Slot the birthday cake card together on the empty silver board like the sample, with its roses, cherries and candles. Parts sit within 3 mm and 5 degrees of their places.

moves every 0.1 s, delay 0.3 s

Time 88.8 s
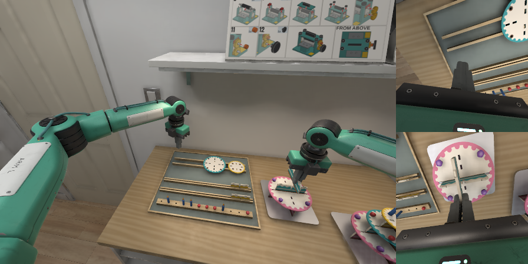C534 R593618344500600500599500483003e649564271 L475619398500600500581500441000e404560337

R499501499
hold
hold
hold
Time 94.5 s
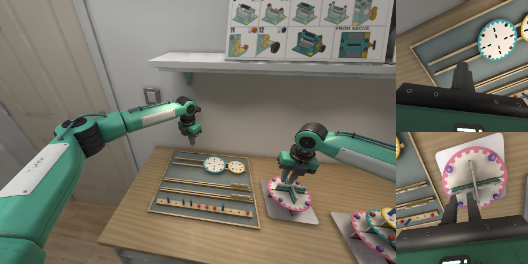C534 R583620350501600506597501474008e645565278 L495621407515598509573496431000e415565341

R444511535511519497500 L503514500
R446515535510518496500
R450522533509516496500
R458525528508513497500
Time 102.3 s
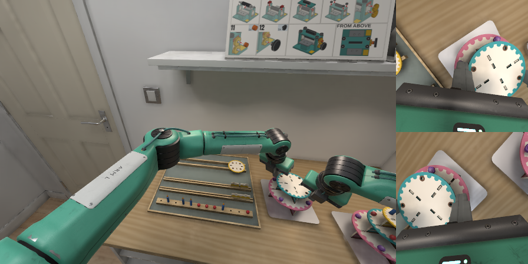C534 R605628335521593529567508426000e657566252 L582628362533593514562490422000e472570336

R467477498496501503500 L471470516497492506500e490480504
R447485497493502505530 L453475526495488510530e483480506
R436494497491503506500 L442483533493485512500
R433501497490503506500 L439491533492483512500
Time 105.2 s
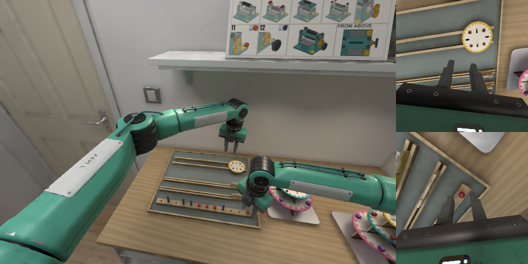C534 R548644331501600500559499419030e631577293 L537618388500600500589500455030e455561341

hold
R499499499501500500479
hold
hold
hold
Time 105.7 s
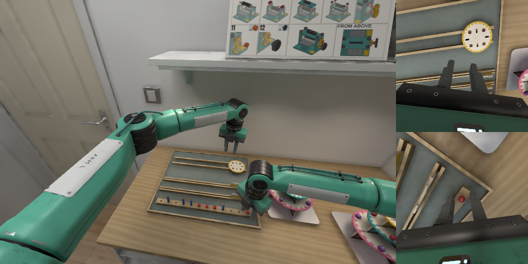C534 R548647331501600500559499419030e631579293 L537618388500600500589500455030e455561341

hold
R499499499500500500496
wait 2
R500489500e500491502
R502477501
R510465504
R520459508
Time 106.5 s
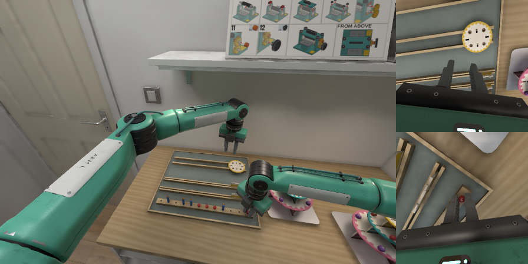C534 R548647331501600500559500419012e631579293 L537618388500600500589500455030e455561341

R533460514
R542466518
R547472520
R549476521
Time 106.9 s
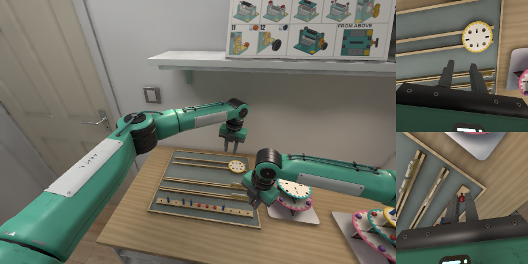C534 R553634333500600501559500419012e635571291 L537618388500600500589500455030e455560341

R551481522e513490482
R552485522e511490484
R552490522
R550493522
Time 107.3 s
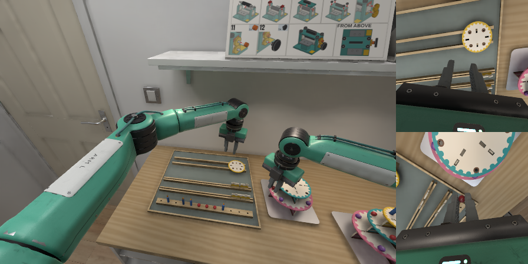C534 R572621342500600500559500419012e643566281 L536618388500600500589500455030e455560341

R540500517
R529506512
R514508506
R503507501
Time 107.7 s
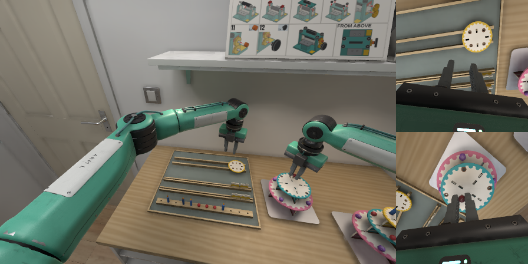C534 R595616352500600500559500419012e647563275 L536618388500600500589500455030e455560341

R498505499
R498503499
hold
hold
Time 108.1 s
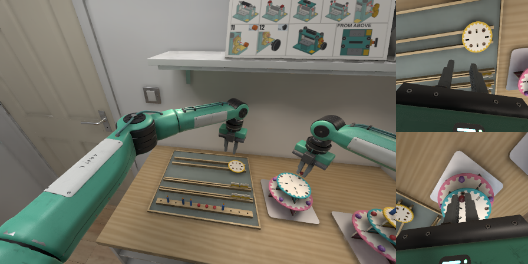C534 R603620355500600500559500419012e648564273 L536618388500600500589500455030e455560341

hold
hold
hold
hold
R498498498
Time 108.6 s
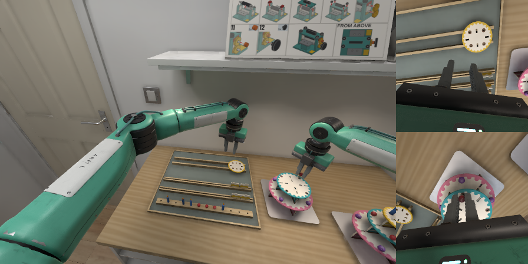C534 R603621355500600500559500419012e648565273 L536618388500600500589500455030e455560341

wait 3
R499500499
R499501498
R500502498
R500502498
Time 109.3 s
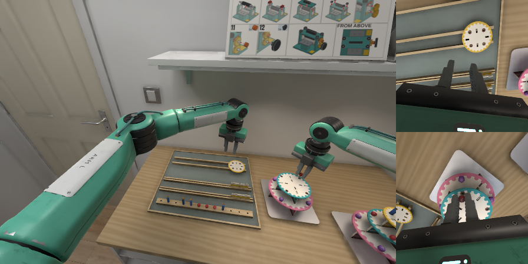C534 R603621355500600500559500419012e648565273 L536618388500600500589500455030e455560341

R499502499
R498502499
R499503499
R499503499
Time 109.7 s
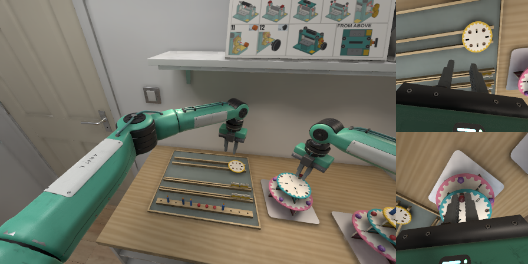C534 R603622354500600500559500419012e648565273 L536618388500600500589500455030e455560341

R499502499
R499502499
R499502499
hold
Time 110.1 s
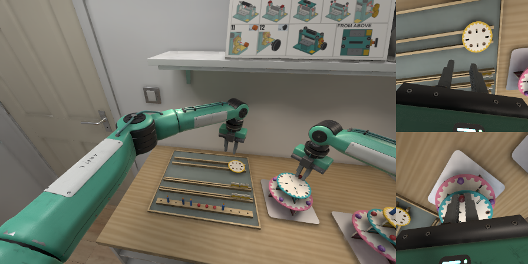C534 R603624354500600500559500419012e648566273 L536618388500600500589500455030e455560341

hold
hold
R499499499500500500512
hold
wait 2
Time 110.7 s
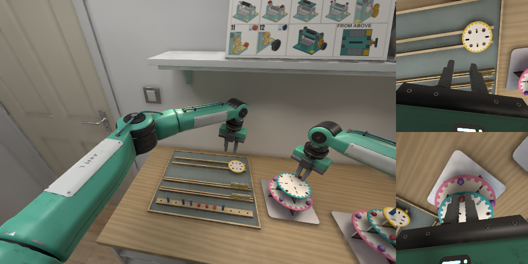C534 R603624354500600500559500419012e648566273 L536618388500600500589500455030e455560341

R496491499 L496496503500498500500
R492479498 L491491509500496500500
R477473495e496488508 L484490519500492500500
R456476490 L477494528500486500500
